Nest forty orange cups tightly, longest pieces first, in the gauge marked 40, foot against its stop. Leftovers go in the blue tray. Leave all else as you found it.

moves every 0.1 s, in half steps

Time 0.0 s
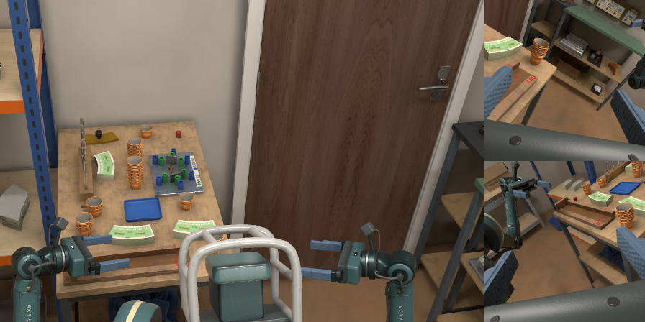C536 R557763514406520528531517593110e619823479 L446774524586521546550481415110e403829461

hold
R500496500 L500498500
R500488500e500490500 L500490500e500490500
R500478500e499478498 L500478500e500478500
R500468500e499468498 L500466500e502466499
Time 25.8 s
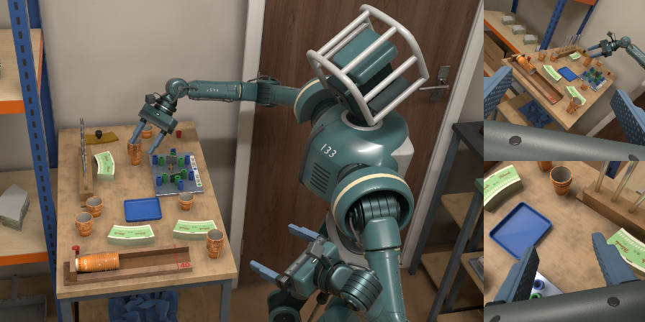C536 R441785647452568444416483552060e539755692 L532723483429521568565481573110e605777461

R495500609475528500500
R494502607474526503500
R492506603475524505500
R489512587475520505500
R489516566476516507500
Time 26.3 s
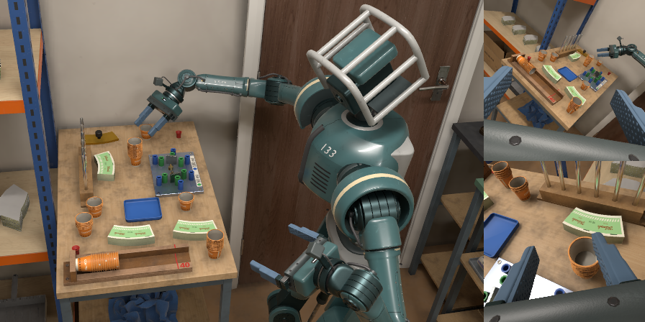C536 R439786673438553442430496571060e546755696 L532723483429521568565481573110e605777461

R491518537481512506500
R493516516486508503500
R495510503494504501500
hold
hold
hold
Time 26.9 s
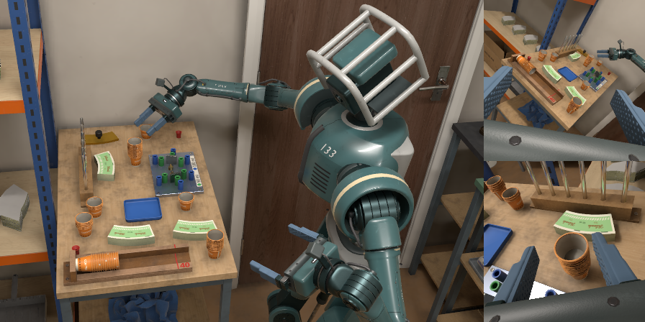C536 R437789677434547441433500574060e546759694 L532723483429521568565481573110e605777461

R494512497
R487526493
R481538488
R479542487
R481542488
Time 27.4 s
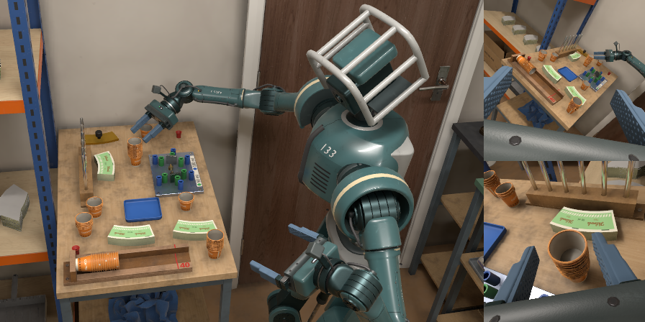C536 R434796675434547441433500574060e542763689 L532723483429521568565481574110e605777461

R486536487
R491526492
R494518494
R496510498
hold
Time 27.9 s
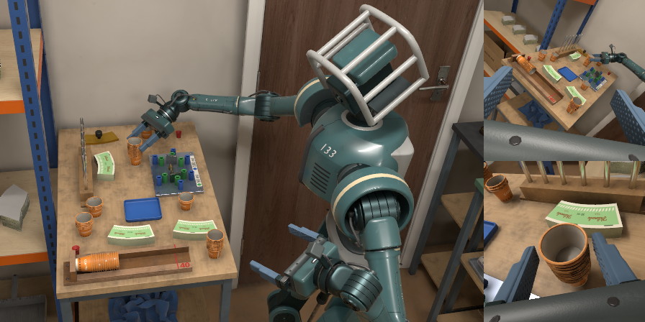C536 R431802673434547441433500575060e539765686 L532723483429521568565481573110e605777461

hold
hold
R500500500500500500485
hold
hold
hold
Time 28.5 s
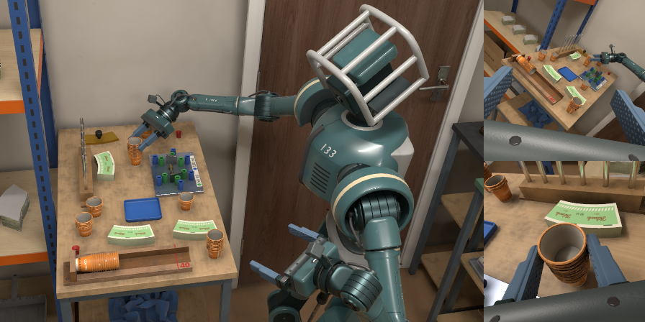C536 R431802673434547441433500575047e539765686 L532723483429521568565481573110e605777461

R500490500500498500500
R502474499503496501500
R502462496509492504500
R506460490515484506500
R509462479520478507500
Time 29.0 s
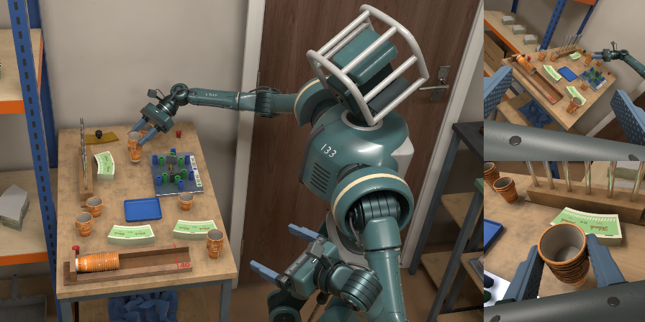C536 R432796672437549440429494570047e539762688 L532723483429521568565481573110e605777461

R513466470524474510500
R515470462525472511500
R516476459524474510500
R517484453526474509500
R518488451526474509500
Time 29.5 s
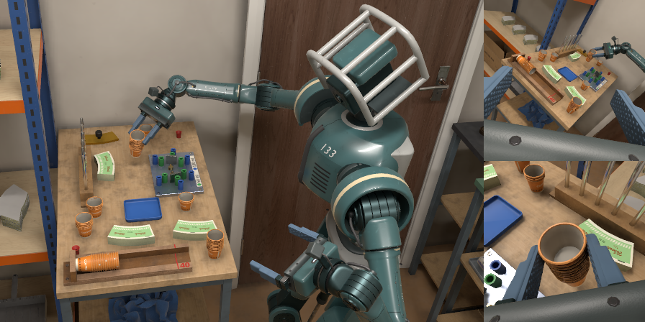C536 R436789661447558438416474547047e539758691 L532723483429521568565481573110e605778461

R519490448524472510500
R520492445524472510500
R520496445526474509500
R519496444526474509500
R519498444524472510500
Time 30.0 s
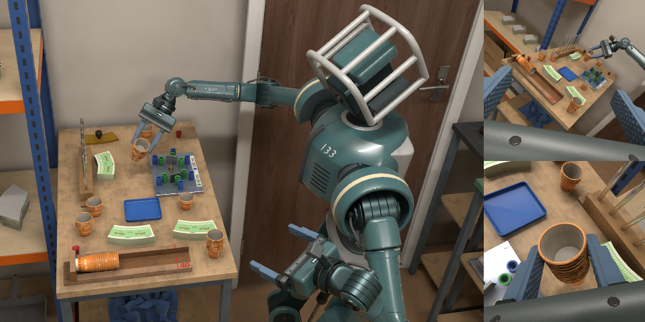C536 R441787647457568441411459517047e538756691 L532723483429521568565481573110e605777461

R519502441524472510500
R518502439526474509500
R520502438526474509500
R520504438527472510500e480508481
R519506441524472510500
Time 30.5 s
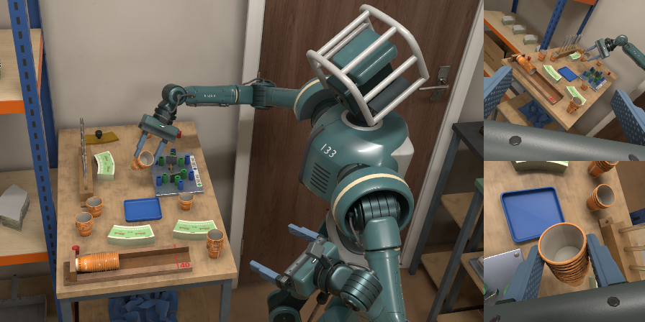C536 R446787631464578448415451484047e534756688 L532723483429521568565481573110e605777461

R520508438524472510500
R518508439526474509500
R518510439526474509500
R518508439526474509500
R518510439527474510500
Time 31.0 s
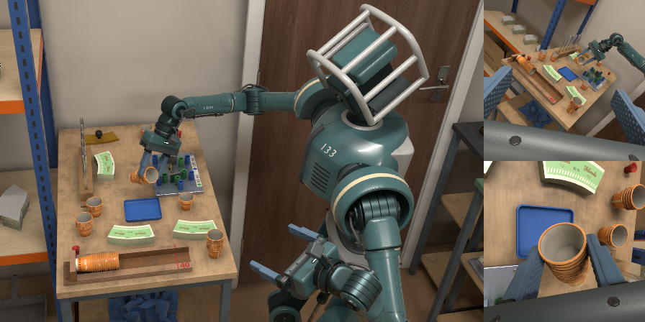C536 R451790614469586459427451453047e526758681 L532723483429521568565481574110e605777461

R518510439525472511500
R518512439524472510500
R517512440526474509500
R516514438526474509500
R516514438526474509500
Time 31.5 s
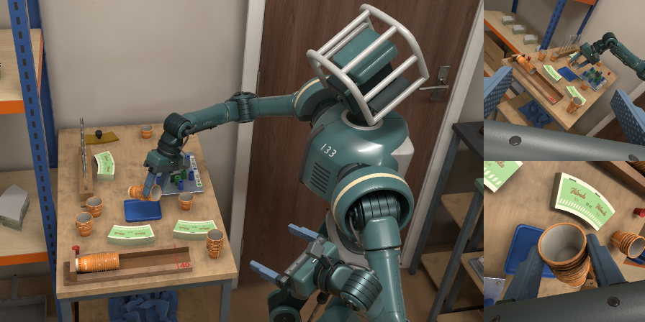C536 R456793598469591472446459426047e518759670 L532723483429521568565481574110e605777461

R517514440526472509500
R515514441526472509500
R513516442526474509500
R513516442524474510500
R512516445525474511500
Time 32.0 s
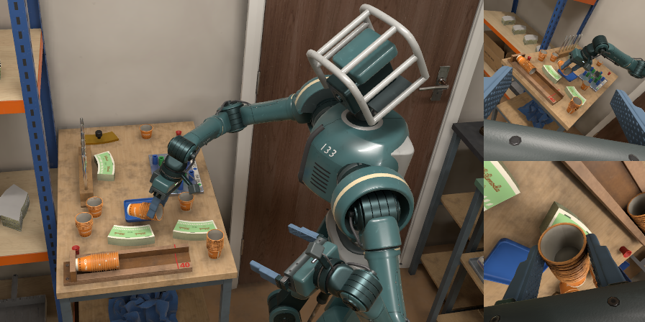C536 R460797582467593486470475408047e510759656 L532723483429521568565481574110e605777461

R512516445527472510500e480502440
R512516447526472509500
R510518448526474509500
R506518450524474510500
R506520453524474510500
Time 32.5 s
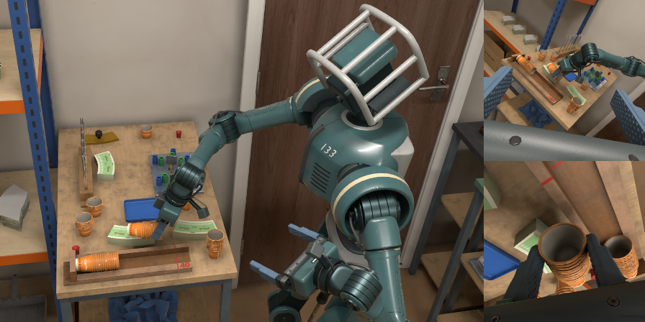C536 R463802568460592499495497400047e505758640 L532723483429521568565481574110e605777461

R505520456526474509500
R502522460526472509500
R499520466524474510500
R497518474521478509500
R496516484517482506500
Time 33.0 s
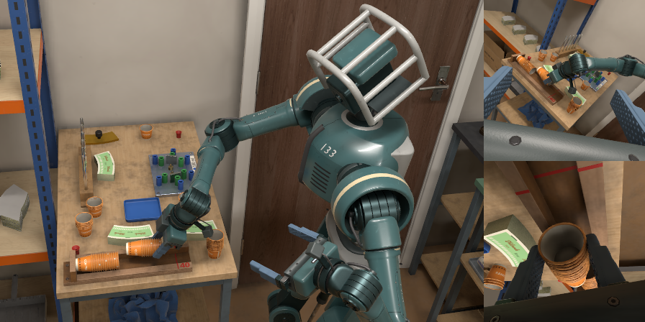C536 R463808558452587508518519403047e503756627 L532723483429521568565481574110e605777461

R493512492512486505500
R496508498506492503500
R499504498
hold
hold
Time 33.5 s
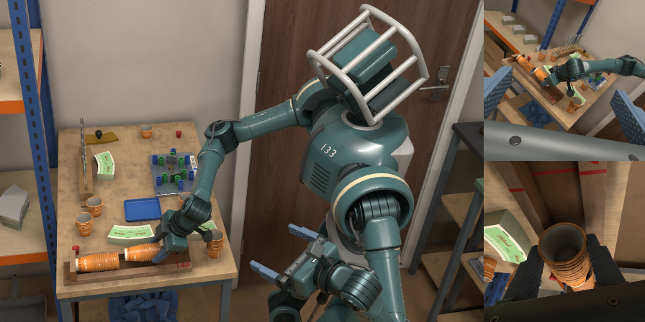C536 R463810557449585510524526406047e503756625 L532723483429521568565481573110e605777461

hold
R495512498
R488522495499500498500
R477522492
R466514489497500499500
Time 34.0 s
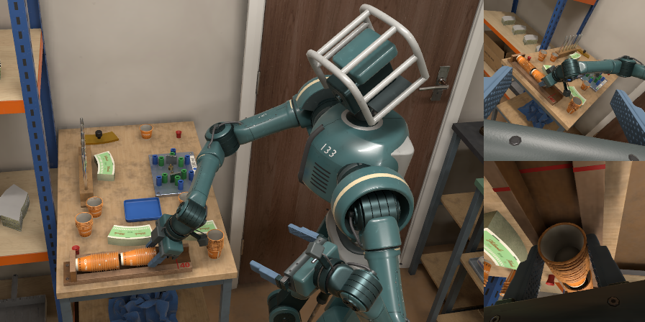C536 R459814556450586510524525406047e504757623 L532723483429521568565481574110e605777461

R460506490e503502480
R460502490
R466500489
R470498492
R478498494
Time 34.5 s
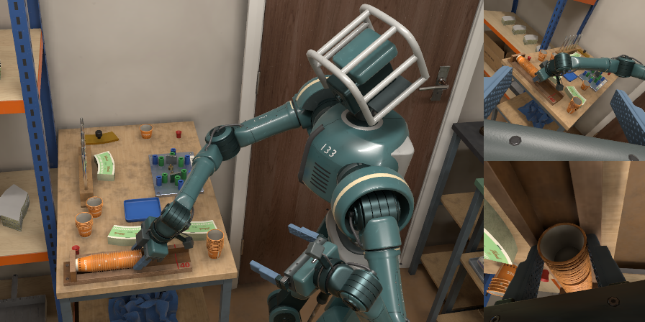C536 R450814553449586509524524406047e504756617 L532723483429521568565481574110e605777461

R485500497
hold
hold
hold
R495500498500500500513
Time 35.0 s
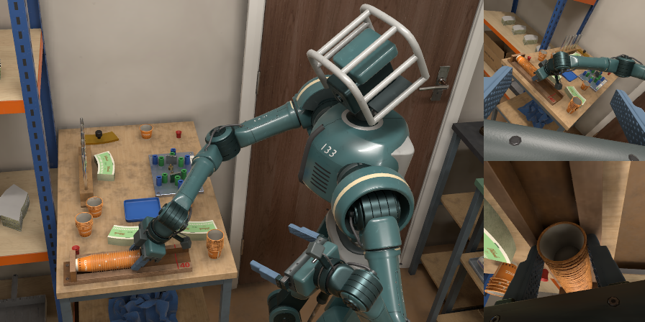C536 R449814553450586509524524406047e504755616 L532723483429521568565481573110e605777461

hold
hold
hold
R507490501
R513472499
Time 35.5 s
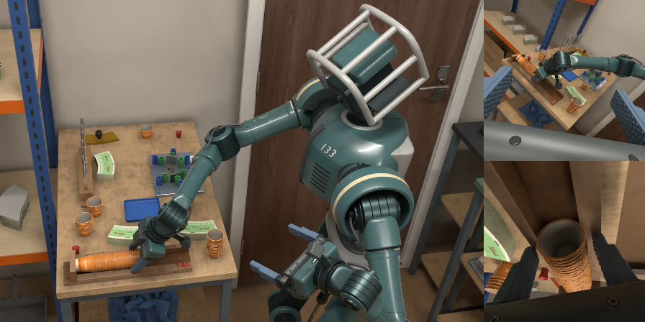C536 R449813553450586509524524406060e504755616 L532723483429521568565481573110e605777461

R521458497496504498500
R527458499491510489500
R530462504486516480500
R533466509483522475500
R536472514483524475500
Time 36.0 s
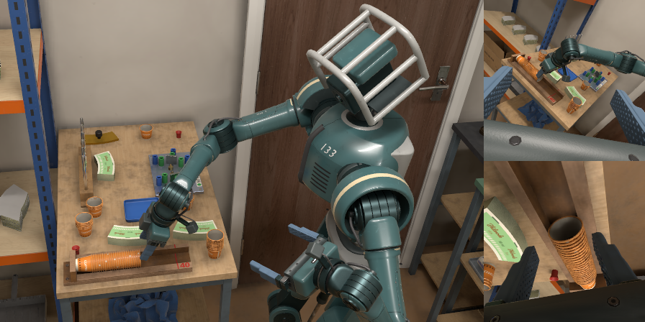C536 R457802554464593506513511402060e502752620 L532723483429521568565481573110e605777461

R537476516483524475500
R538478518482522473500e501512527
R537480520482524473500
R537482520482524473500
R537482520482524473500
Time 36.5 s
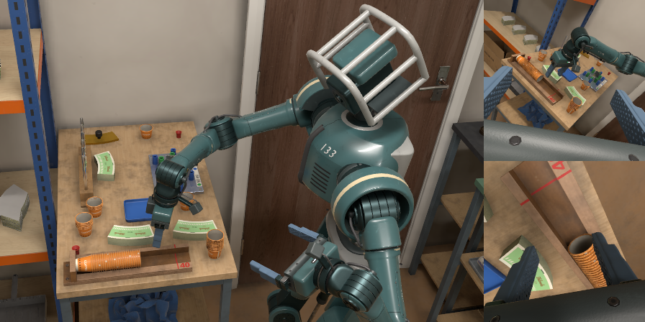C536 R466797559488599495492494400060e503754628 L532723483429521568565481573110e605778461

R537484520482522473500
R537484520482522473500
R537486520483524475500
R535486521483524475500
R535488521482522473500e511510544
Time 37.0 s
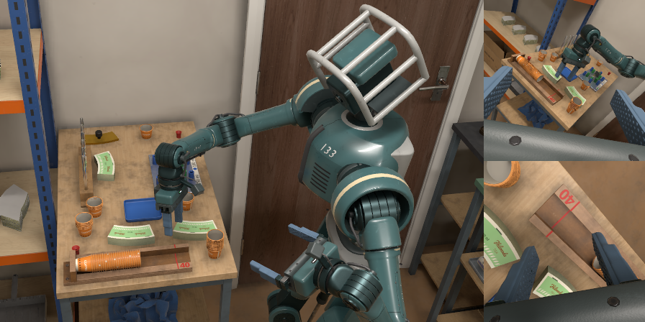C536 R476792565509598480469484406060e505759638 L532723483429521568565481573110e605777461

R535488521482522473500e513508548
R534488520482524473500
R534490520482524473500
R534490520481524474500
R531492519482524476500
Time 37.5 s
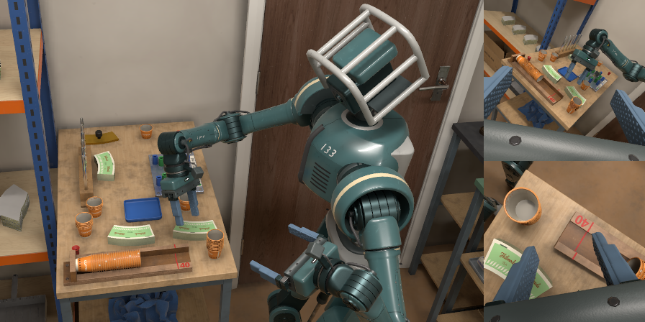C536 R485789570525588460445479419060e510764649 L532723483429521568565481573110e605777461

R531494519483524475500
R531494519482522473500
R530494517482522473500
R529496515482522473500
R528498514483524475500
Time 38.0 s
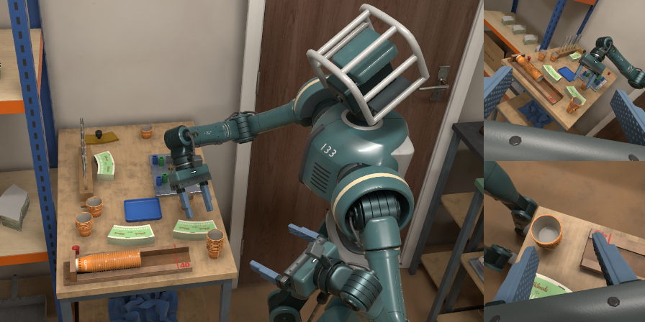C536 R493788575534573441425484436060e519770660 L532723483429521568565481573110e605777461

R526502513483524475500
R525504511482522473500
R524508510481522474500
R519512505482522476500
R516514500485520478500
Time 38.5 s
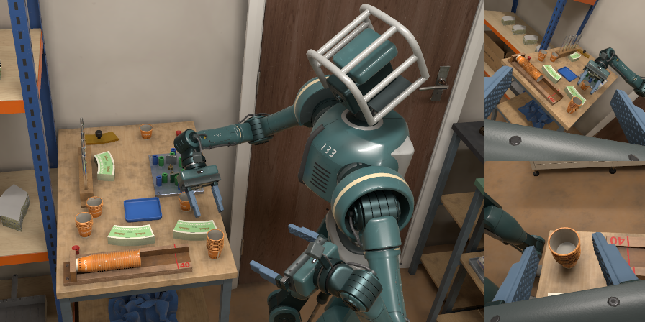C536 R499789578535554423411494456060e532777669 L532723483429521568565481573110e605777461

R510514497489516481500
R506514494490512487500
R502510496493508492500
hold
hold
